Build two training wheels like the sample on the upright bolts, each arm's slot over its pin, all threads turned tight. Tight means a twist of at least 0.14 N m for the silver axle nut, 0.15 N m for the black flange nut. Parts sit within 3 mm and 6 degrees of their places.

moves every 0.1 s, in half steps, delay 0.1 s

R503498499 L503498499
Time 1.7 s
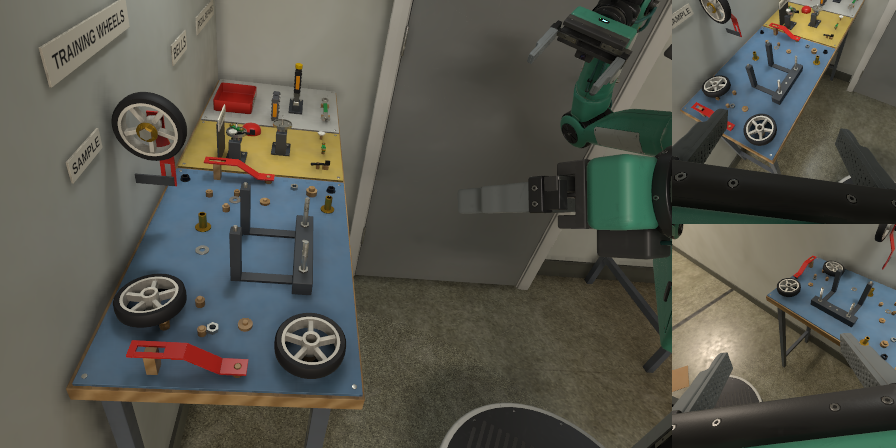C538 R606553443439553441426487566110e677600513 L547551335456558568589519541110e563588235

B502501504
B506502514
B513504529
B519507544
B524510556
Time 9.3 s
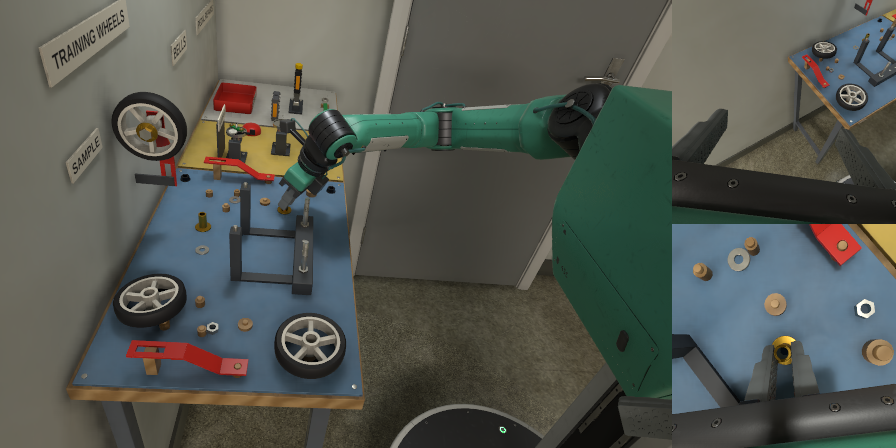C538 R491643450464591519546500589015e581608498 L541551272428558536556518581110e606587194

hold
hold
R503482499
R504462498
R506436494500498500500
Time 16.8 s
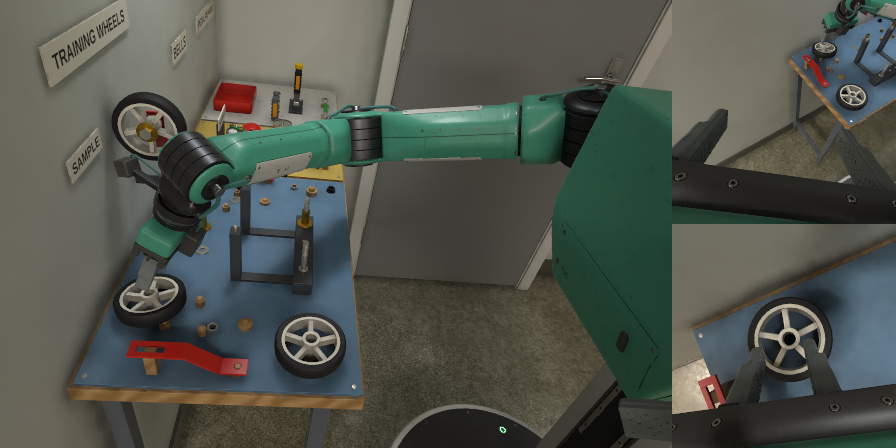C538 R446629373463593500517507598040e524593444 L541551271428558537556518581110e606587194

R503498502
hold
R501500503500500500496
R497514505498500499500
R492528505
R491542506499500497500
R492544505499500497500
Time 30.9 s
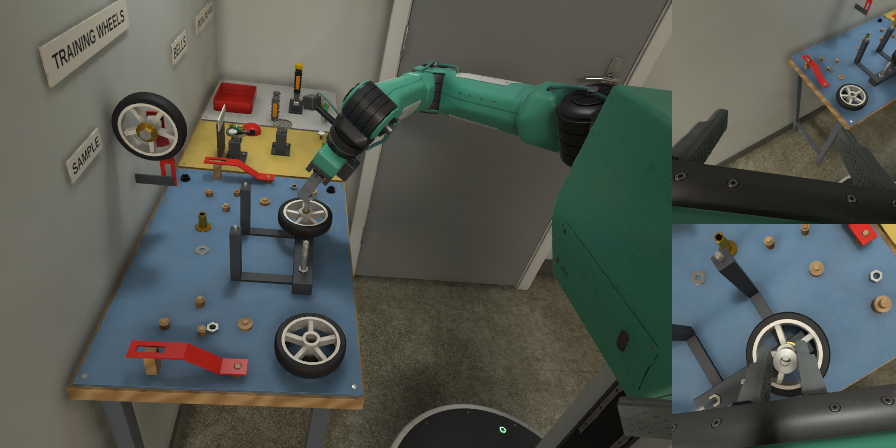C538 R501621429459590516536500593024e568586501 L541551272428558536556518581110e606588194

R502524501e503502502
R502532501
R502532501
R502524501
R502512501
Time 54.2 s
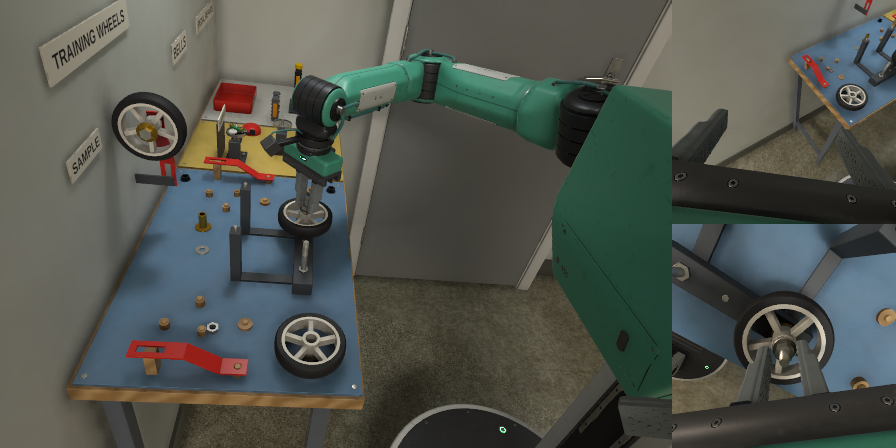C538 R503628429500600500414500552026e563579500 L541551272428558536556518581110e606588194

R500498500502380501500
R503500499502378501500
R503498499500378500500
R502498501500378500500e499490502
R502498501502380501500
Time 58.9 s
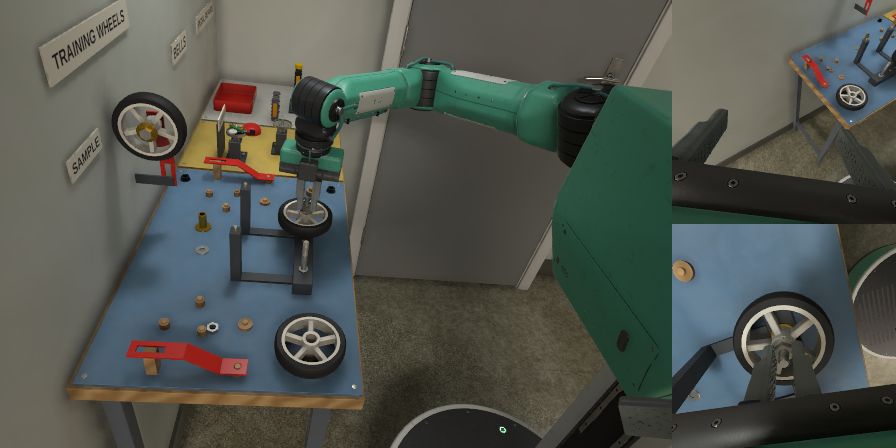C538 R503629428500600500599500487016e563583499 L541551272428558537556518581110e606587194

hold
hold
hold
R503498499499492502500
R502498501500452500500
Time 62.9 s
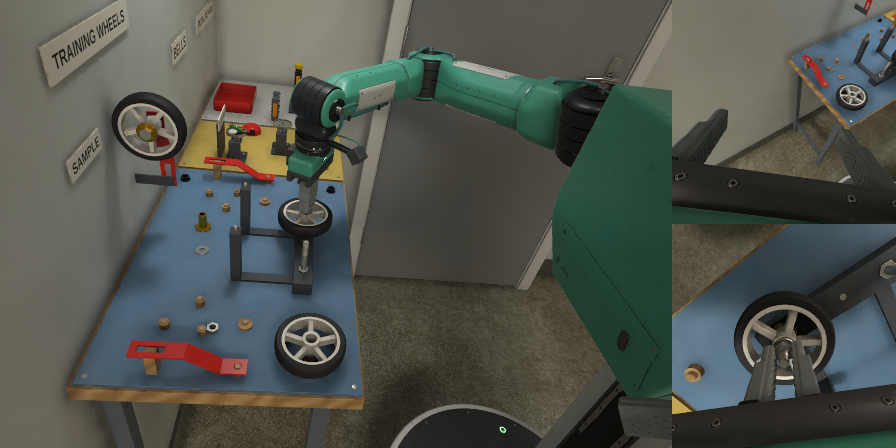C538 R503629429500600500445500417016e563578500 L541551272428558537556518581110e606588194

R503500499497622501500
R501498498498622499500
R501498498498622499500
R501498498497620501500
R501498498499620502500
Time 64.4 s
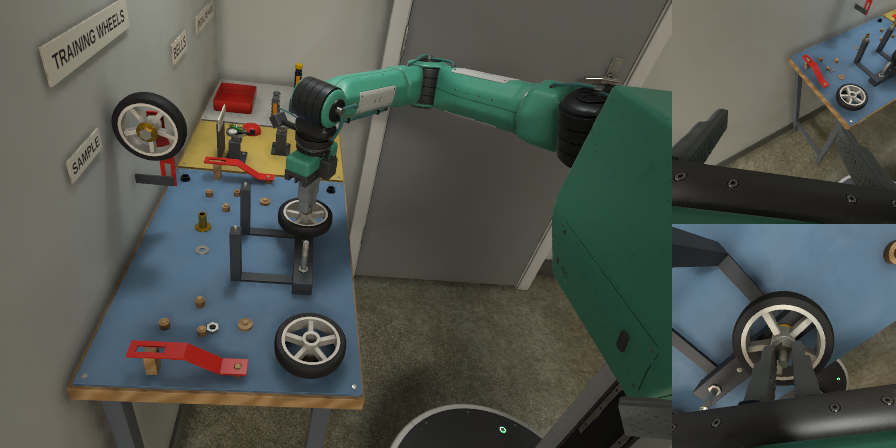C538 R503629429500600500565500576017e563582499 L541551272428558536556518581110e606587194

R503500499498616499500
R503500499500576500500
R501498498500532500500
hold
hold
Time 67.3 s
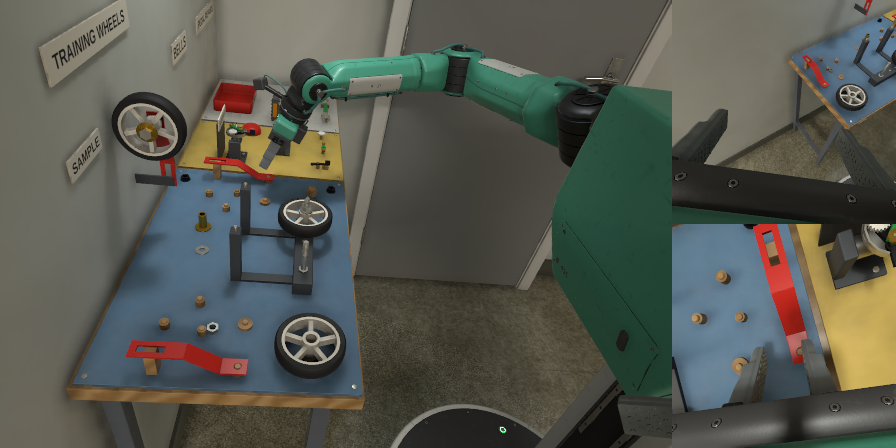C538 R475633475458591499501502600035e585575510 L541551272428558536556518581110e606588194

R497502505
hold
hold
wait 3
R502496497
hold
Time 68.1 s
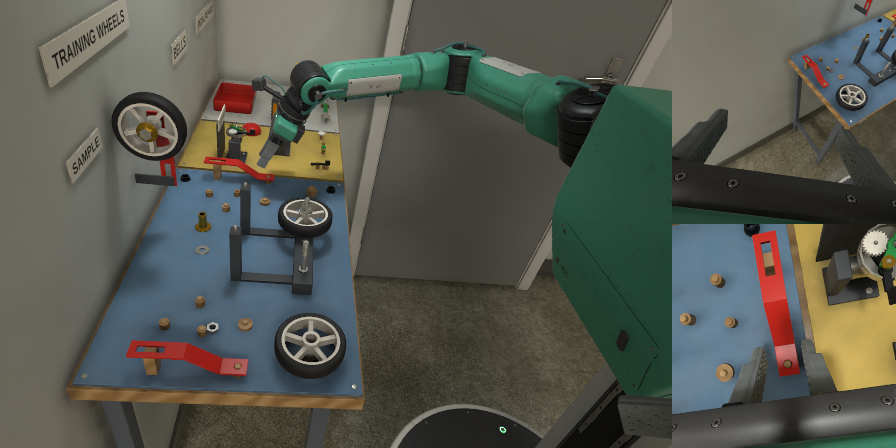C538 R474634477457590498496500600035e585575510 L541551272428558536556518581110e606588194

hold
R502498501
hold
R503506499
R503522499
R503536499
R504546500
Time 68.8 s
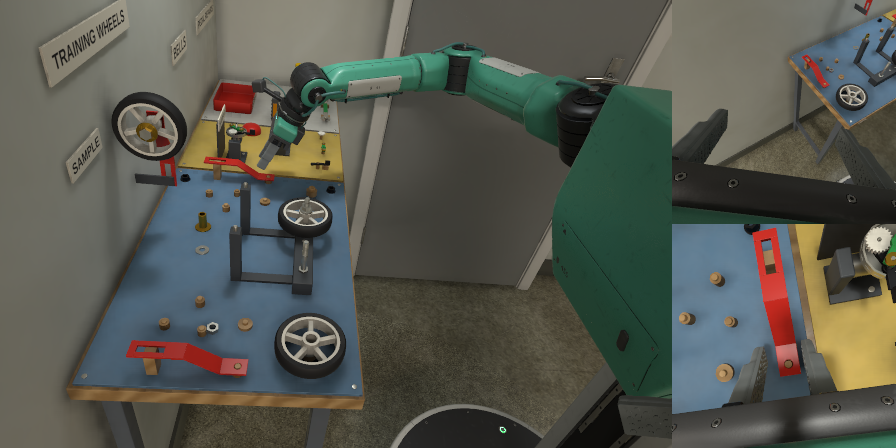C538 R474637477457590498496500600035e585576510 L541551272428558536556518581110e606588194

R503542499
R503530499
R503514499
R502504501
hold
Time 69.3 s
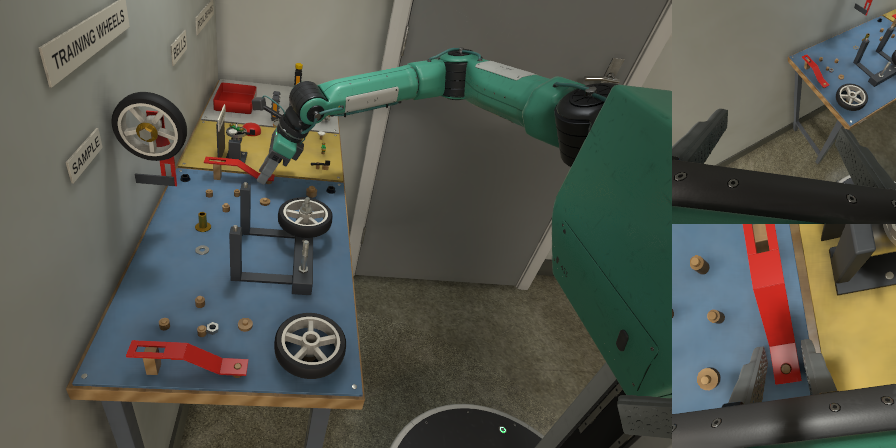C538 R475645476457590498496500600035e585578510 L541551272428558536556518581110e606588194

hold
R503498499500500500465
hold
hold
hold
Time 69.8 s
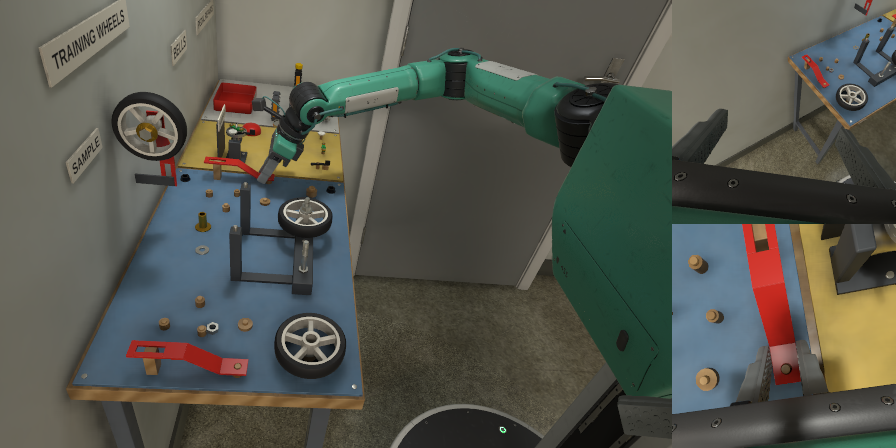C538 R475645477457590498496500600025e585578510 L541551272428558536556518581110e606588194

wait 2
R501480498
R503460495
R511440476
R520432453
R527440427
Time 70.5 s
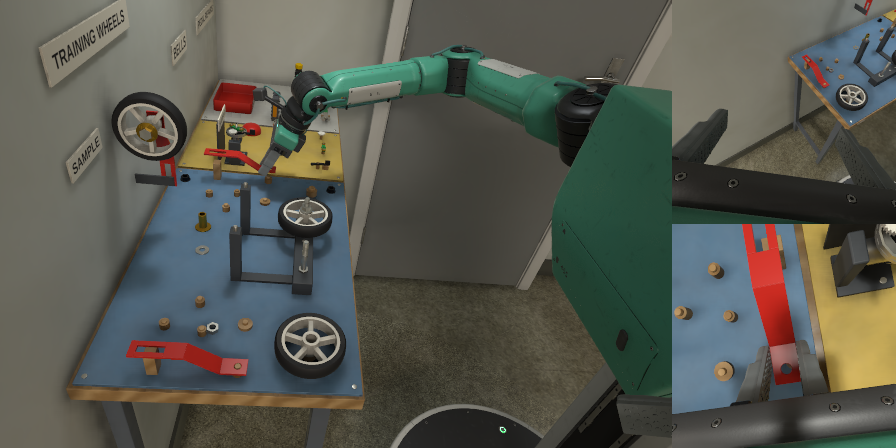C538 R477635472457590498496500600025e586576510 L541551272428558536556518581110e606588194

R533454410
R537466400499500502500
R538468399
R537468400
R538470403e462504485
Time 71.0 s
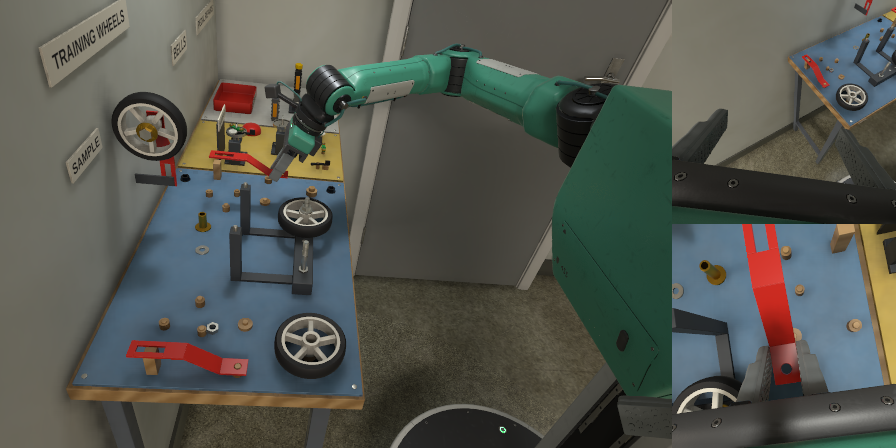C538 R486625447456590498497500600025e581577509 L541551272428558536556518581110e606587194

R536476409
R530480422
R524488440501500498500
R517492459
R511496479500498500500
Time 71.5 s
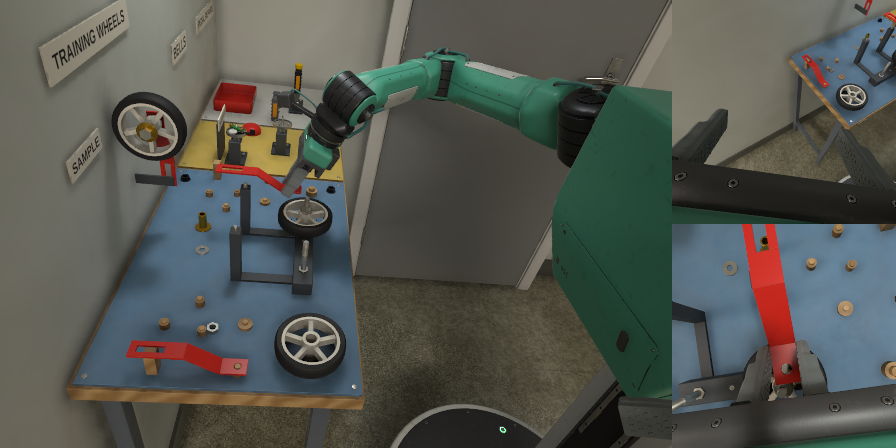C538 R492621429457590499497500600025e572579504 L541551272428558536556518581110e606587194

hold
hold
R502498501
hold
hold
R516500501498502503500
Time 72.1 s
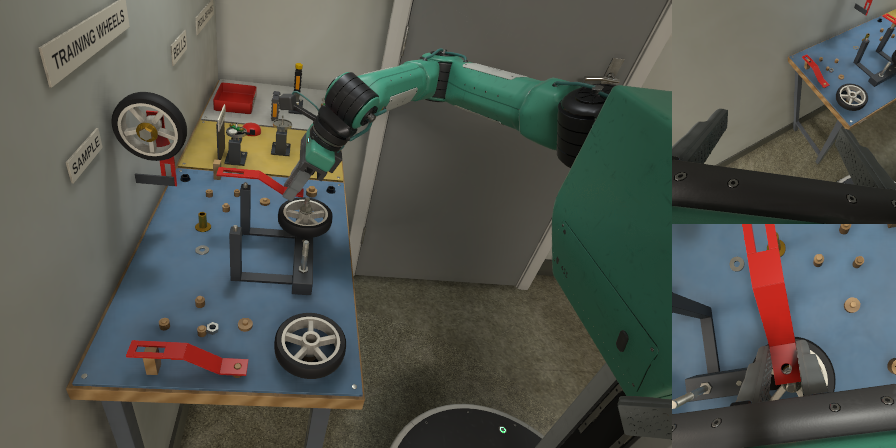C538 R493621428457590498496500600025e572579504 L541551272428558536556518581110e606587194

R528502501497502505500
R532504501497502508500
R524506499
R513512501498500503500
R504514500
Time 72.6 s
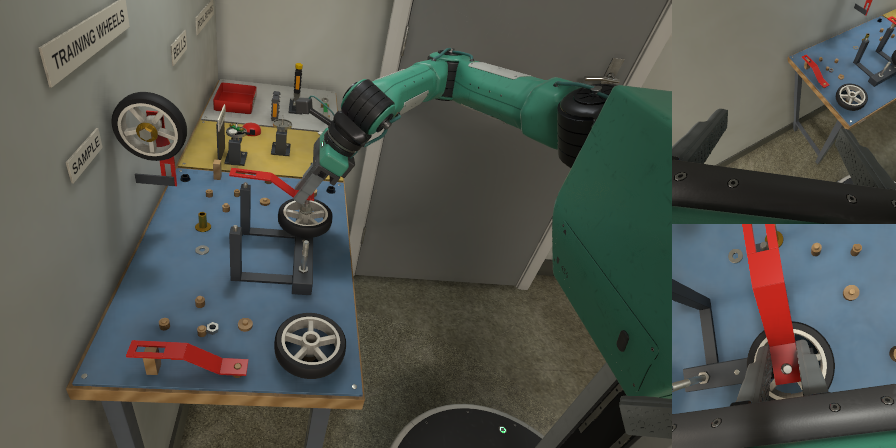C538 R499623428453588497497502600025e577578507 L541551272428558537556518581110e606587194

R502516501
R502518501
R502518501
R502516501
hold
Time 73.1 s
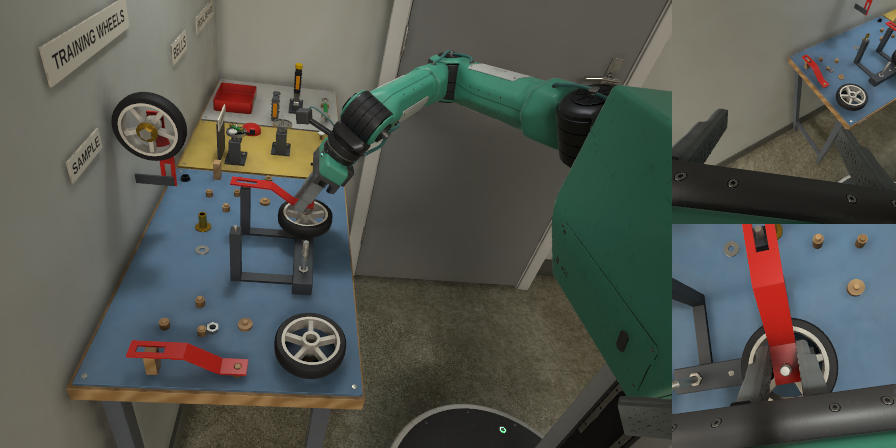C538 R499628428453588496497502600025e578580507 L541551272428558537556518581110e606587194

hold
hold
R503504499500500500510
hold
hold
hold
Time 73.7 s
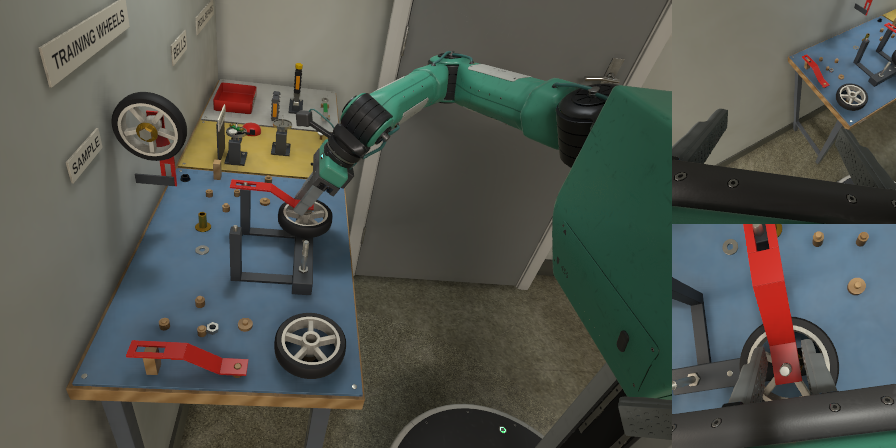C538 R499628428453588497497502600035e578580507 L541551272428558537556518581110e606587194

hold
R502498501
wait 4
R510484499
R519470503501504498500
R535458520499520494500
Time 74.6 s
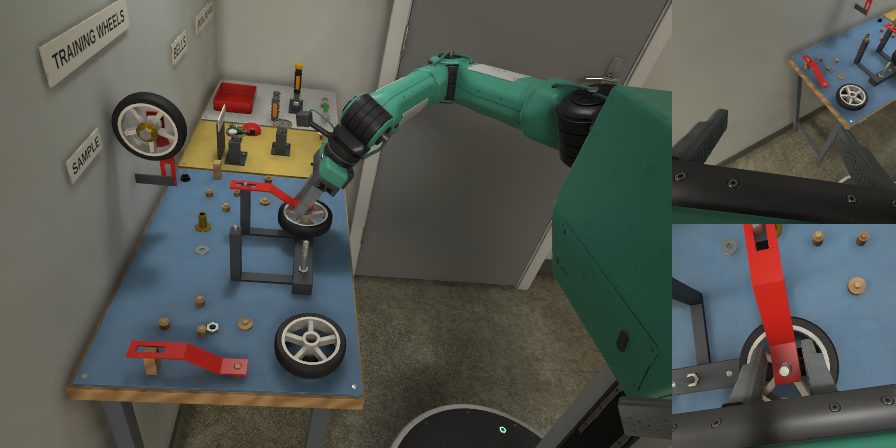C538 R500626428453588497497502600035e579579507 L541551272428558536556518581110e606587194

R544456542496536491497
R543476570496546491500
R537504592496548491500
R531522605498548492500
R528524605500548493500
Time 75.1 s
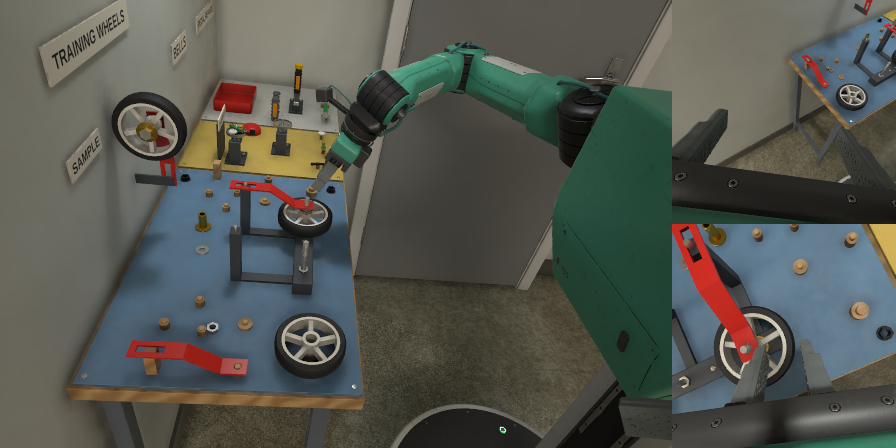C538 R509622444460591510532504595032e591572512 L541551272428558537556518581110e606588194

R527526603502548494500
R526528601502548497500
R521538589503546499500
R515546573504542500500
R508544548504530500500
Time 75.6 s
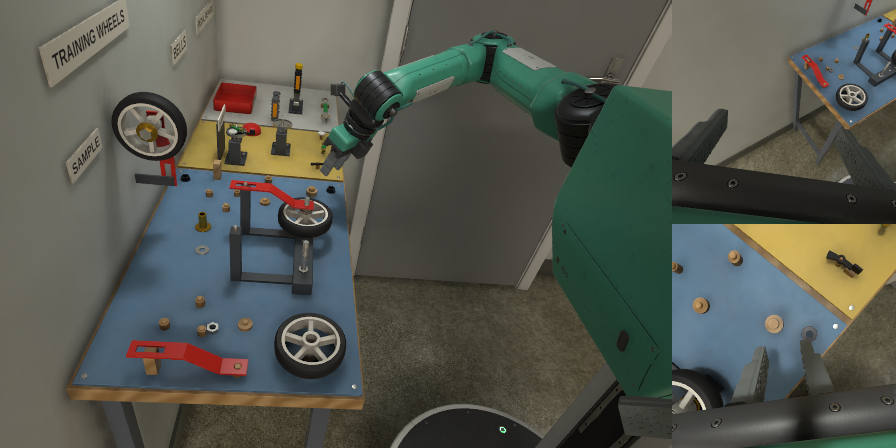C538 R515630470471592526568501573032e602567515 L541551272428558537556518581110e606587194

R505532527503518499500
R504516509
R503506502500502500500
hold
hold
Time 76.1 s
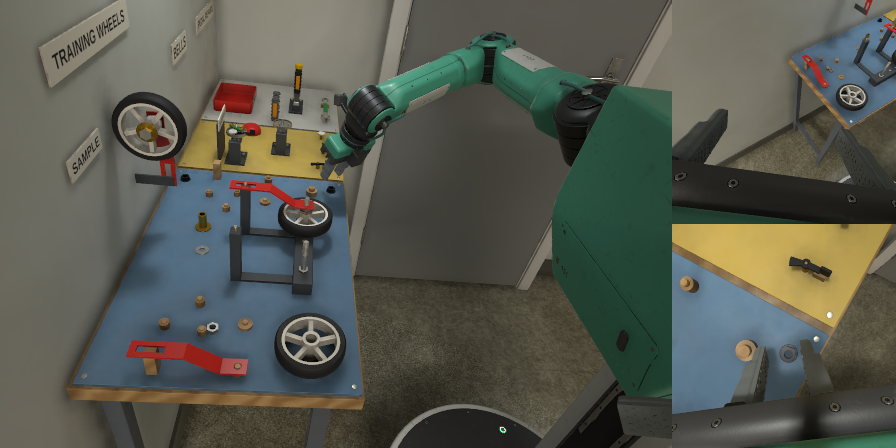C538 R516637475475592530576500565032e602568514 L541551272428558536556518581110e606587194

R503510499500500500492
R504522500500502500500
R506532499
R504534498
R503528499
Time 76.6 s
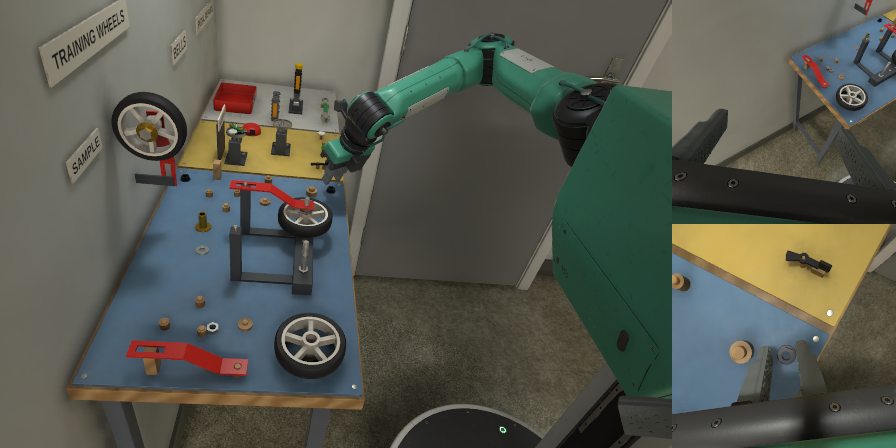C538 R516642475475592530577500564024e601570514 L541551272428558536556518581110e606587194

R502518501
R502508501
hold
hold
R501498498500502500475
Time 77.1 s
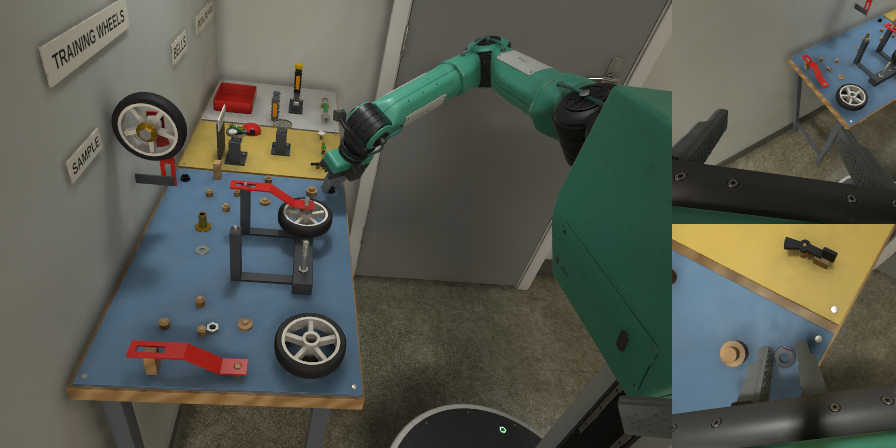C538 R516645475475592530577500564024e601570514 L541551272428558536556518581110e606587194

hold
hold
hold
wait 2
R503482499
R500464496500498500500
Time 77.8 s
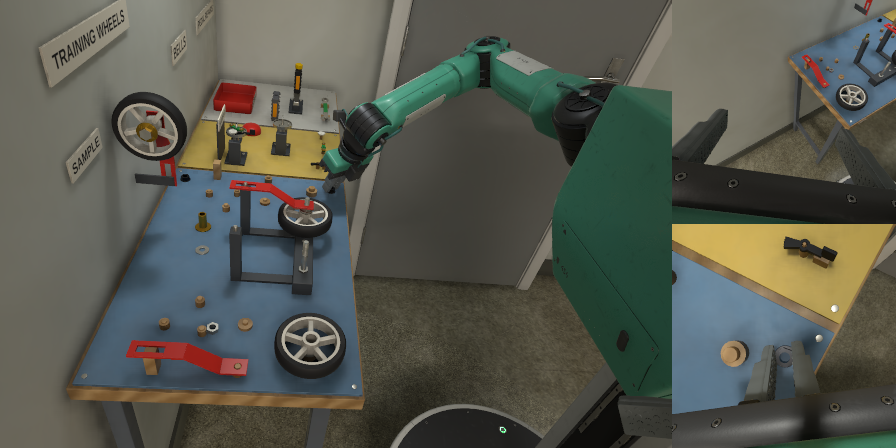C538 R516644475475592530577500563016e601570514 L541551272428558536556518581110e606587194

R498446477500492500500
R494436454500484500500
R488436429500478500500e464508494
R485444412498474499500e446518487
R483452404498470499500e435524483
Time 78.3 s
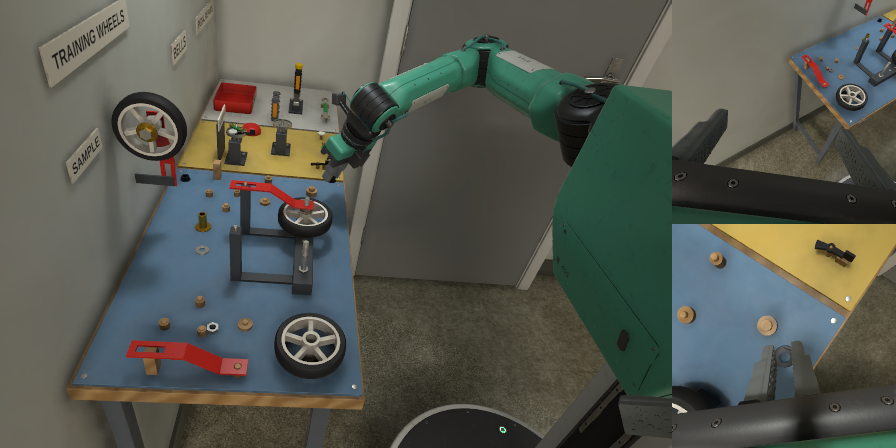C538 R513630461471592526567500574016e595571513 L541551272428558536556518581110e606588194

R484456402500470500500e427526477
R484456402500470500500e423524475
R483458404500470500500e421520471
R482466413502472501500
R483476423502476501500
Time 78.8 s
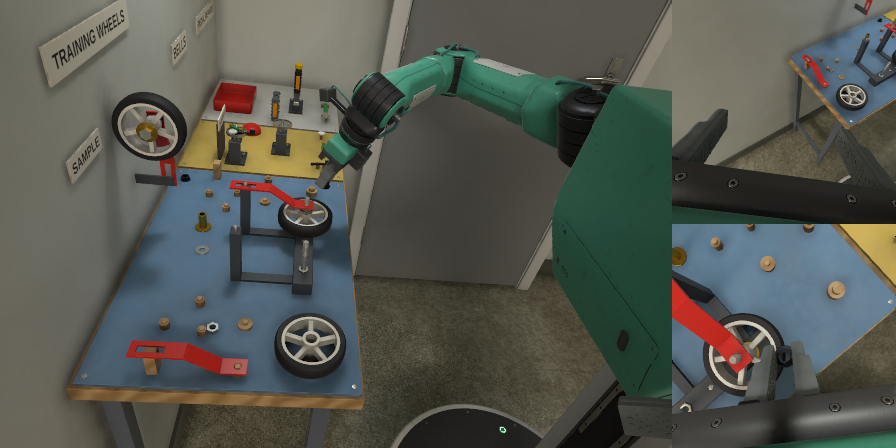C538 R509619437465592518545500589016e575577506 L541551272428558536556518581110e606587194

R485486441499482502500
R490492460499488502500
R496496481
hold
hold
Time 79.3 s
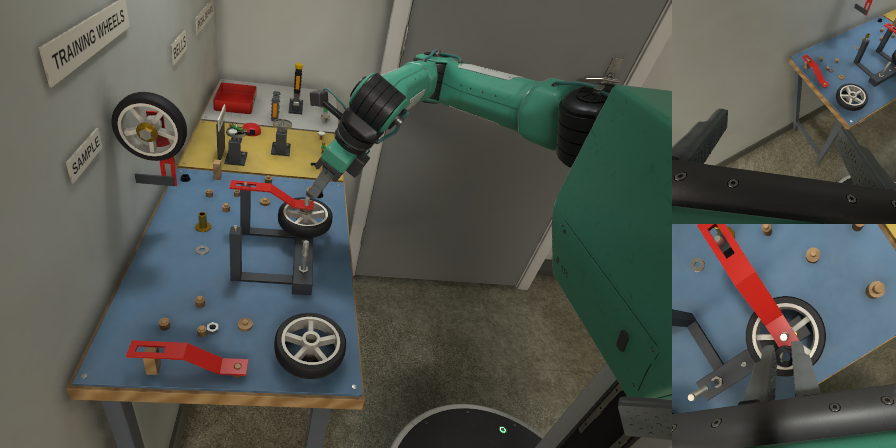C538 R506617427463592515536500593016e567579502 L541551272428558536556518581110e606588194

hold
hold
hold
R501500503
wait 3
R491502506
R479506510
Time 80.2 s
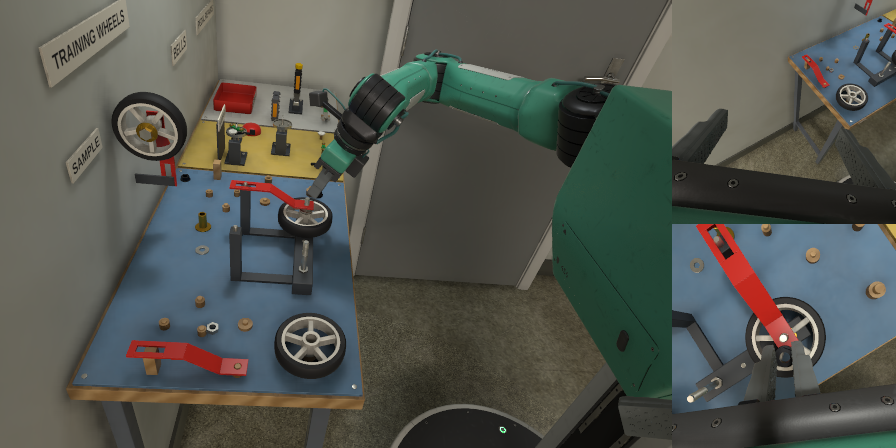C538 R505618428463592515537500593016e568579502 L541551272428558537556518581110e606588194

R478510512
R486512508
R495514504
R500514500
R503516499
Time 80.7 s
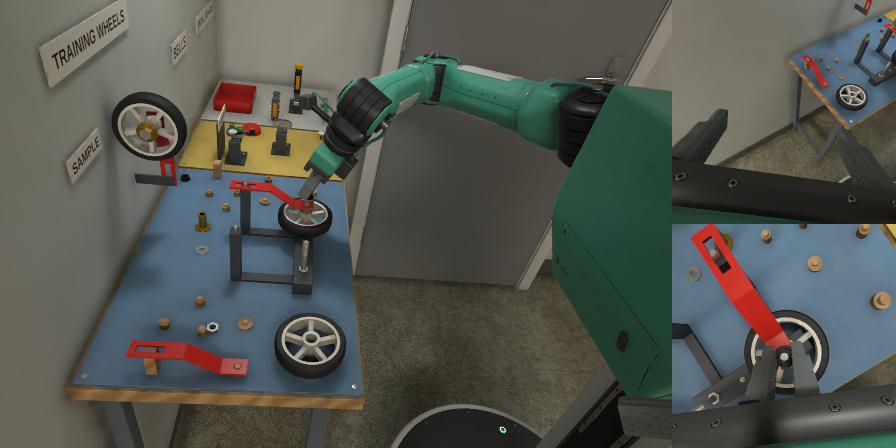C538 R501621429463592515537500593016e568581502 L541551272428558537556518581110e606588194

R502516501
R501512503
hold
hold
hold
R501502503500500500511
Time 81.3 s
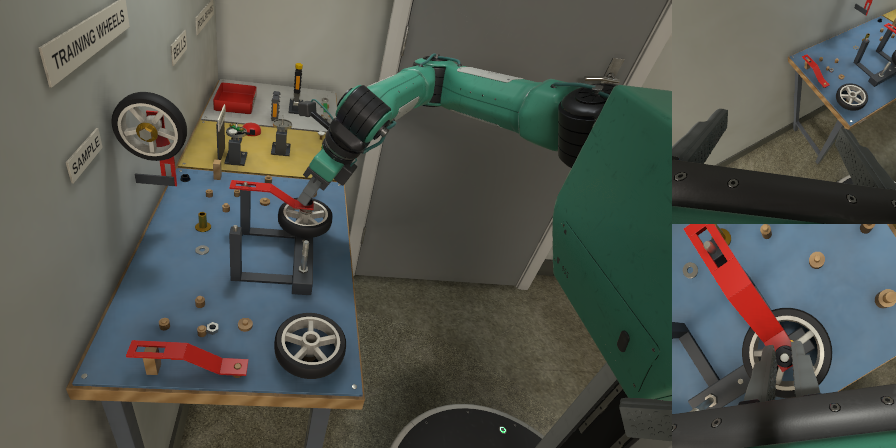C538 R501624429463592514536500593016e568581502 L541551271428558537556518581110e606588194

hold
hold
hold
R503496499508478495500
R503496499520440484500
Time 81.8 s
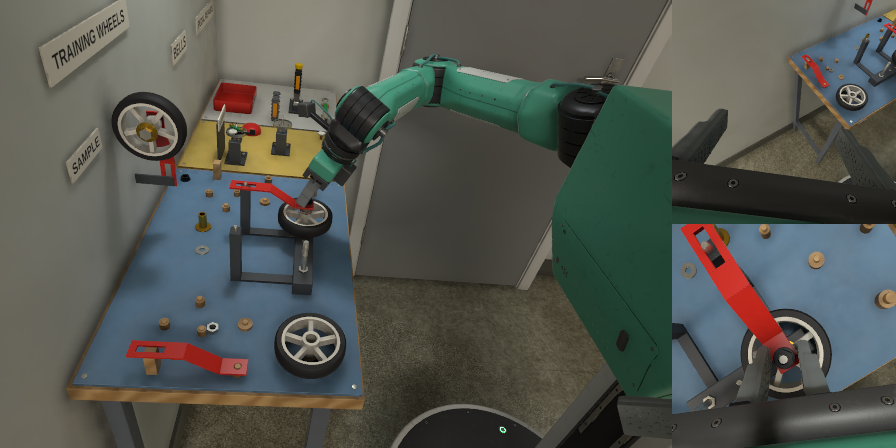C538 R501624429463592514535499594027e568581502 L541551272428558537556518581110e606588194

R503496499529410476500
R503498499530398474500
R504500500528396475500e494480501
R505500503525396476500
R502500504522396476500
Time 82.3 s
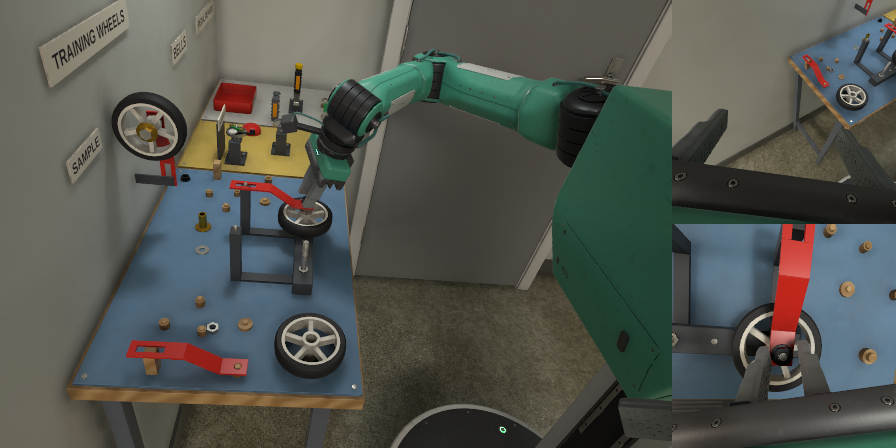C538 R502624429473596510453478586028e567577502 L541551272428558537556518581110e606587194

R501500503521396478500
R502500501517394480500
R503500502515392481500
R503500502513392482500e494486498
R504500500511392483500
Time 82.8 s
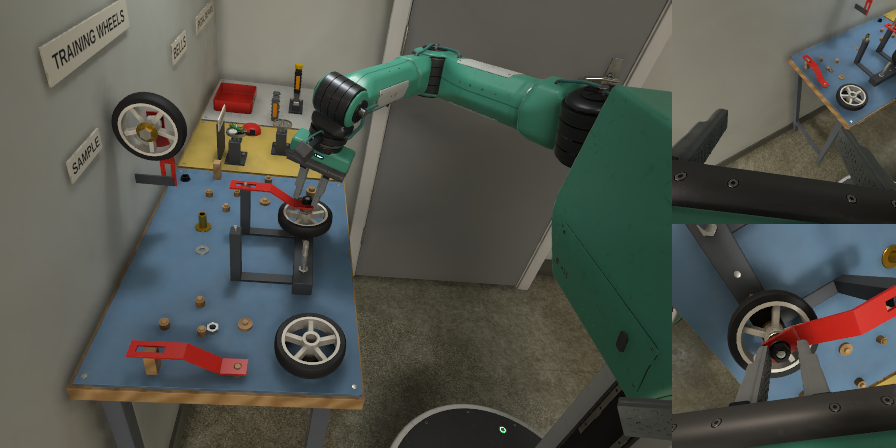C538 R502624429485599505401484507027e565575501 L541551272428558537556518581110e606587194

R503500499508392484500
R503500499505392484500
R503498499504392486500
R504498500501390487500
R503500499499414490500
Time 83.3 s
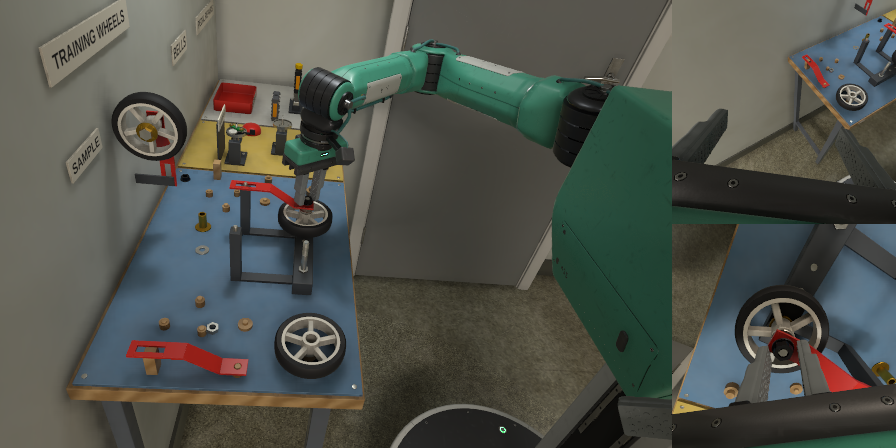C538 R502625429496600501438499421027e564574500 L541551272428558536556518581110e606587194

R503500499499456494500
R503498499501488498473
R502498501
hold
hold
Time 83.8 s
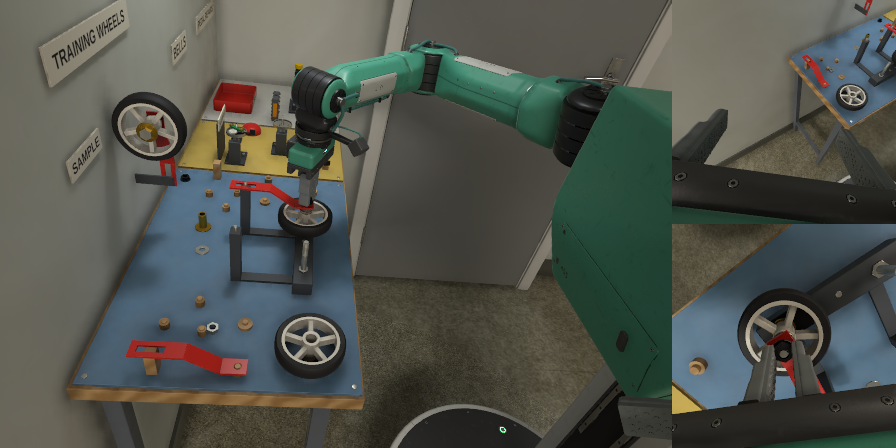C538 R503625429500600500464500407016e563574500 L541551272428558537556518581110e606587194

R502498501500524500500
R502498501498568499500e498498499
R502498501498600499500
R502498501500612500500
R502498501500614500500
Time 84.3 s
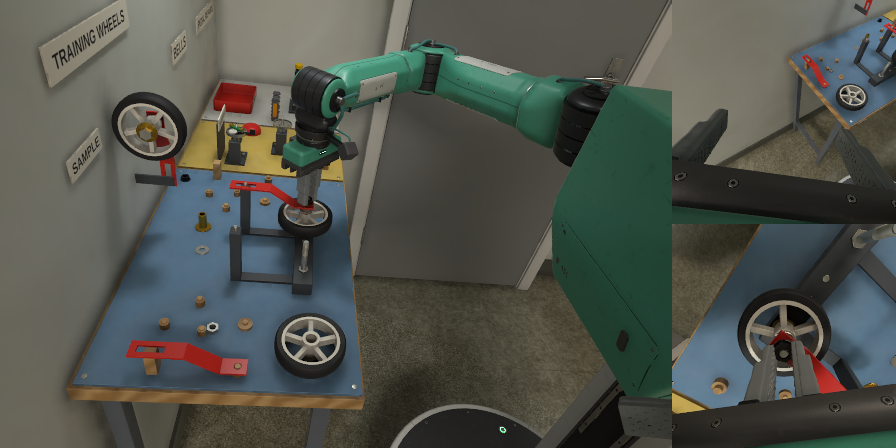C538 R503625429500600500423500436016e563574500 L541551272428558537556518581110e606588194

R502498501500614500500
R502498501500612500500e497498498
R500498500500612500500
R500498500497614501500
R500498500497614501500
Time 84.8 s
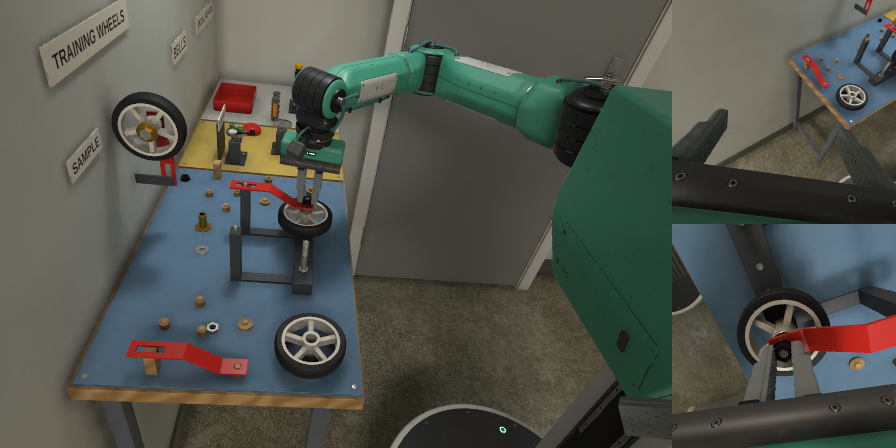C538 R503625429500600501405500532016e563575500 L541551272428558537556518581110e606587194

R499498502500614500500
R499498502500614500500
R499498502500612500500e498502499
R499498502499612502500
R499498502499614502500
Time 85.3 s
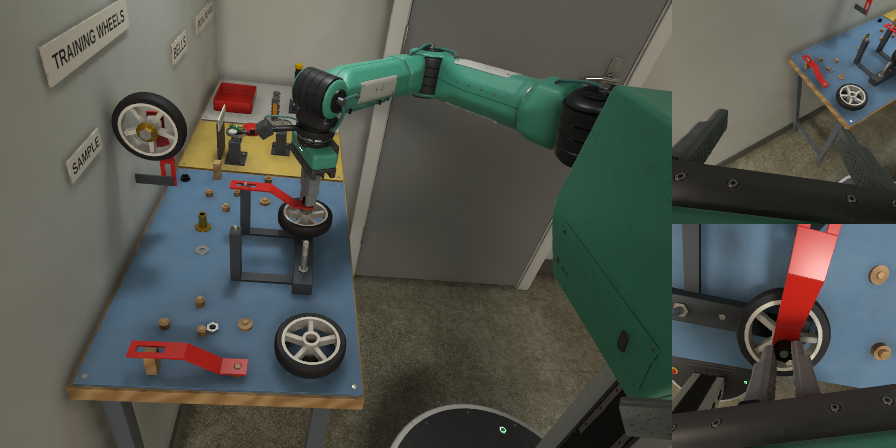C538 R503625429500600500477500597016e563576500 L541551272428558537556518581110e606588194

R499498502499614502500
R498498503499614502500e498498499
R498498503497614501500
R498498503497614501500
R498498503500614500500
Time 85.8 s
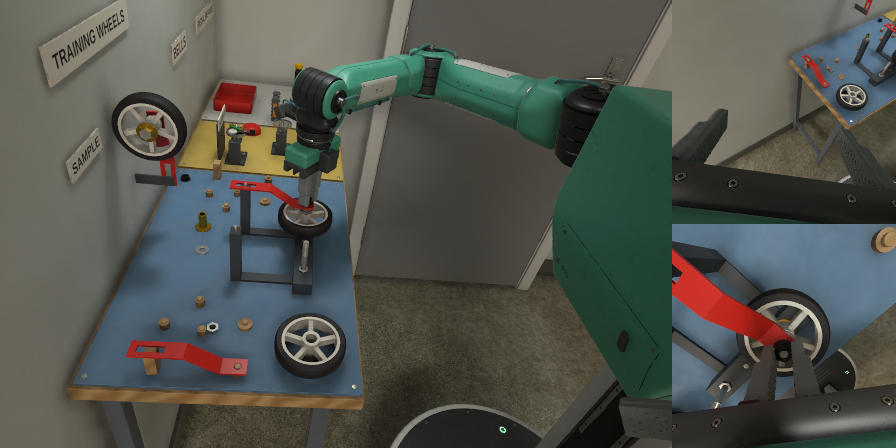C538 R503625428500600500571500570016e563577500 L541551271428558537556518581110e606588194

R500498504500614500500
R500498504500614500500
R500498504500588500500
R500498504500544500500
hold
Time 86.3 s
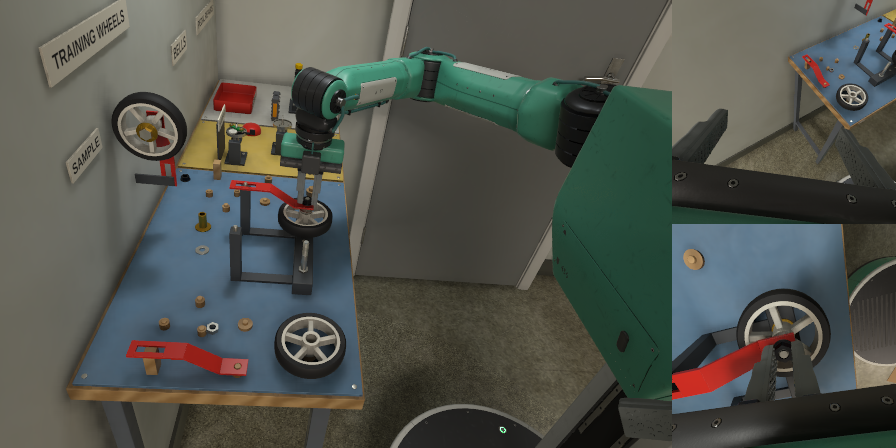C538 R503625428500600500599500488016e563578499 L541551271428558537556518581110e606587194

R500498504500502500500
hold
hold
R500498504502500501510
hold
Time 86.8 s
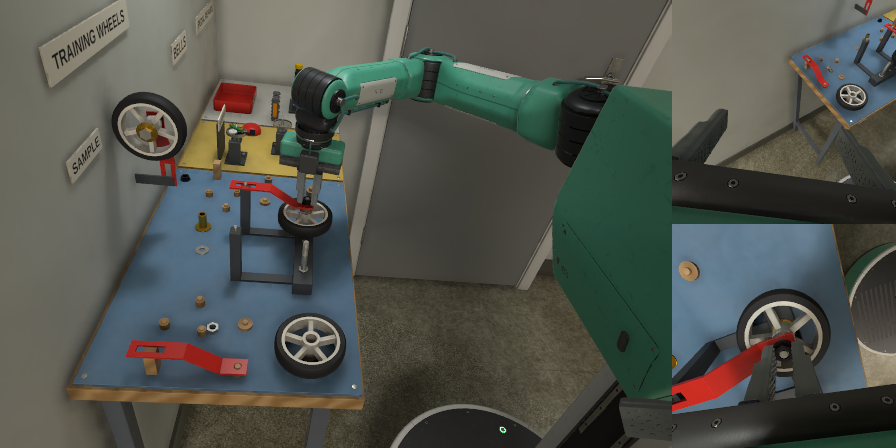C538 R503625428500600500599500486018e563578499 L541551271428558537556518581110e606588194

hold
hold
R503498499500472500500
R504498498500426500500e499492502
R504498498500392500500
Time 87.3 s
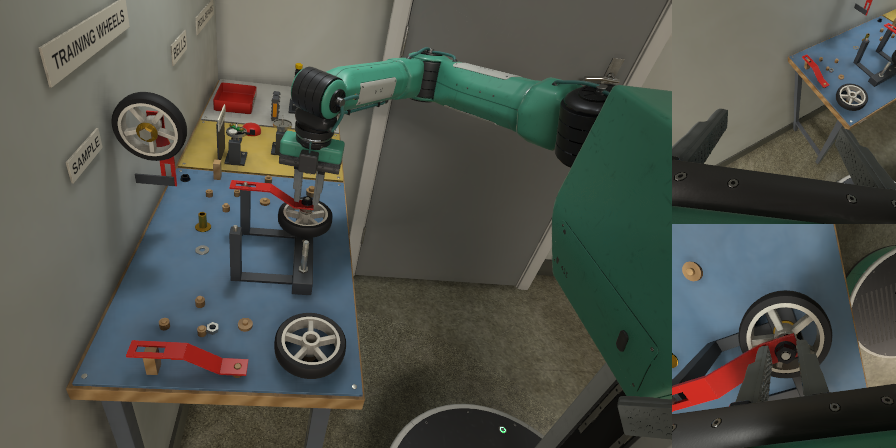C538 R503625429500600500600500499026e563578500 L541551272428558537556518581110e606588194

R503498499500380500500
R502500501502380501500
R502500501501380503500
R502498501500380500500e501492503
R502498501500378500500
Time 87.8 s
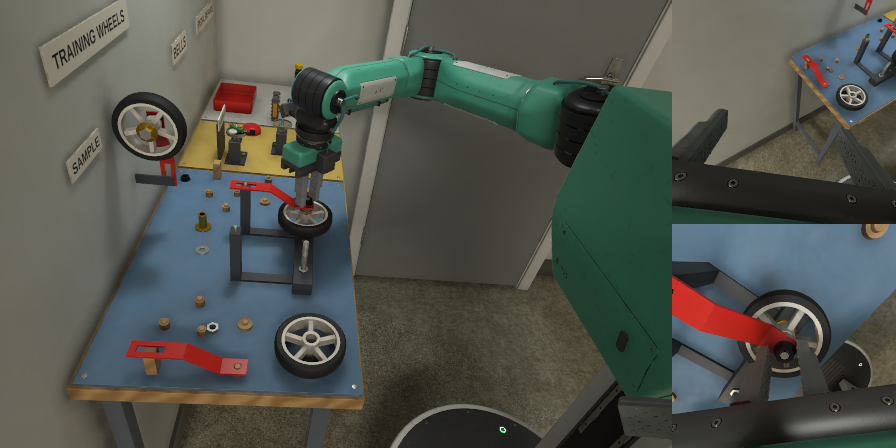C538 R503625429500600500549500587026e563576500 L541551272428558536556518581110e606587194

R502498501502378501500
R503500499502378501500
R503498499500380500500
R502498501500380500500e498494499
R502498501499380502500
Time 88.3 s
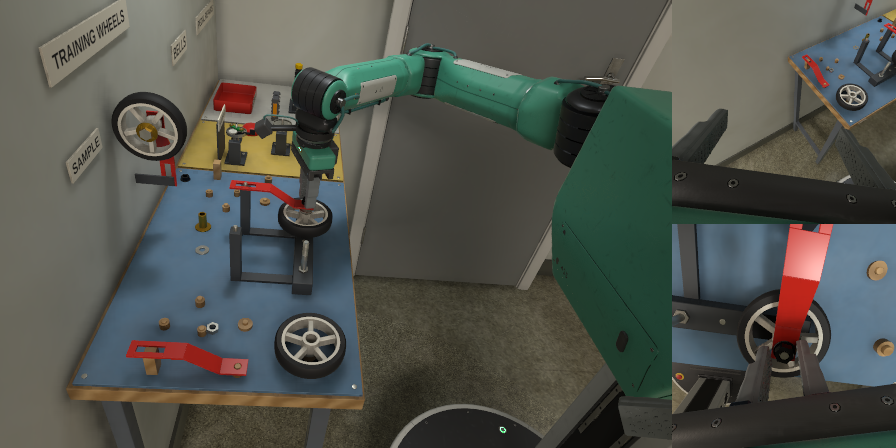C538 R503625429500600500445500584026e563576500 L541551272428558537556518581110e606588194

R502498501499378502500
R503500499502378501500
R502498501502380501500e495494497
R502498501502380501500
R502498501500380500500
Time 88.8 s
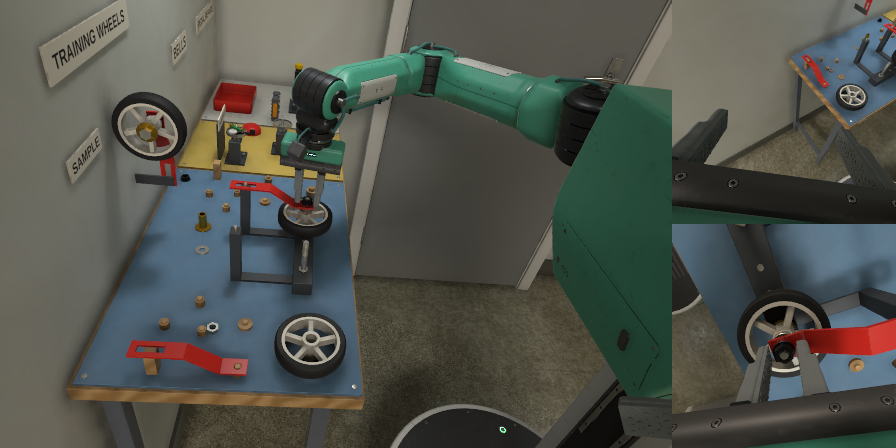C538 R503625429500600500401500490026e563574500 L541551272428558537556518581110e605588194

R503500499500378500500
R502498501500378500500
R502498501502380501500e499492502
R503498499502380501500
R503498499502378501500
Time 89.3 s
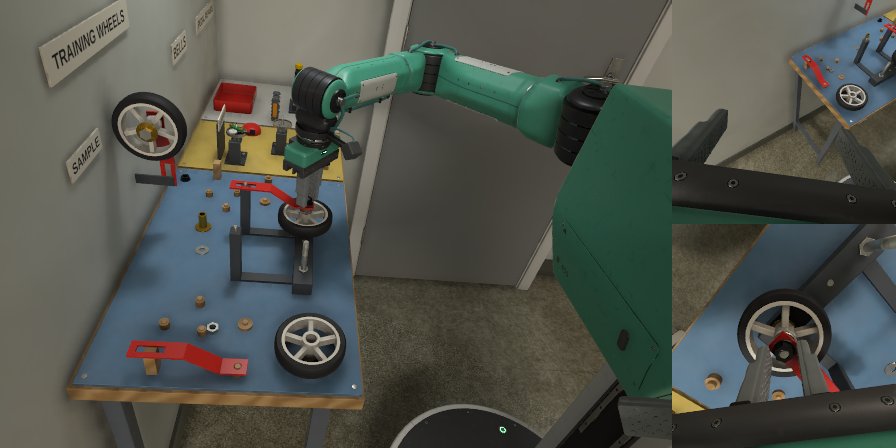C538 R503625429500600500463500407026e563573500 L541551272428558536556518581110e606588194

R503498499500378500500
R502500501500406500500
R502498501500452500500
R502498501500486500474
hold
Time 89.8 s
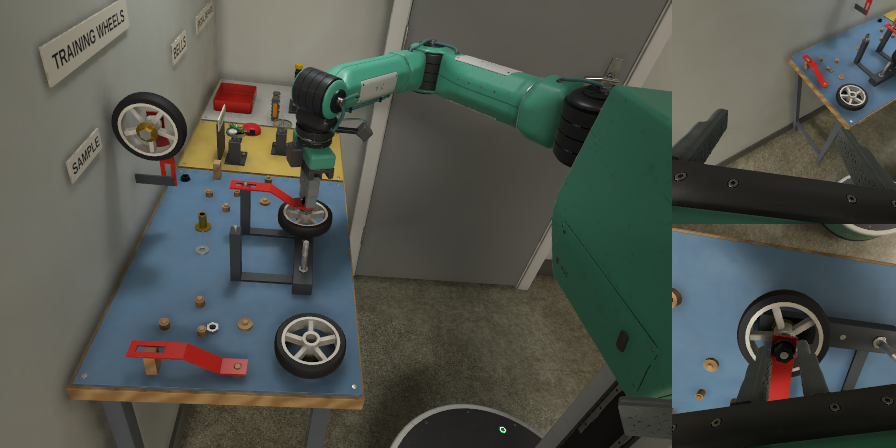C538 R503625429500600500538500407025e563573500 L541551272428558536556518581110e606587194

hold
hold
R502500501500526500500
R502500501500572500500e497496498
R502500501500608500500
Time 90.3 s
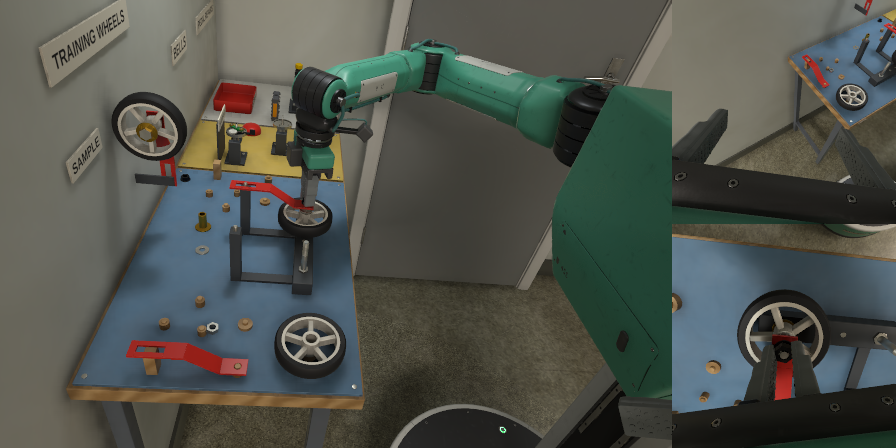C538 R503625429500600500516500401016e563573500 L541551272428558537556518581110e606588194

R502500501500620500500
R502500501498620499500
R502500501498620499500
R502500501498620499500
R502500501500620500500e497498498
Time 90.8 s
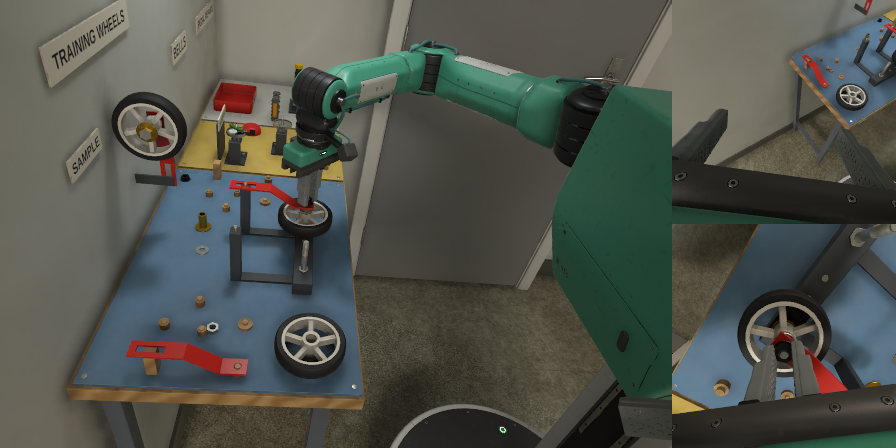C538 R503625429500600500420500439016e563574500 L541551272428558537556518581110e606588194

R502500501498622499500
R502500501498622499500
R502500501500622500500
R502500501500620500500
R502500501498620499500
